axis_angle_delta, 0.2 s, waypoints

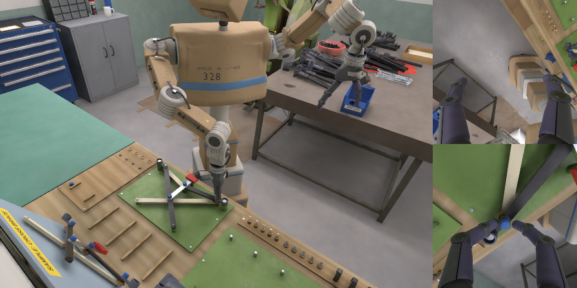R 431 -112 59, 0 0 -100, -99 11 0, 25, tips 0 -21 146, 0 20 146. L 446 310 445, 0 0 -100, 0 -100 0, 126, tips 0 75 146, 0 -74 147. Base. Camera 1147 -311 900, -76 20 -61, 24 97 3

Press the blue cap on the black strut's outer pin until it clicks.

right position: 0.0 0.0 0.7; gripper: 2.6; thumb: 0.0 0.0 0.0; index: 0.0 0.0 0.0
base: 0.0 0.0 0.0
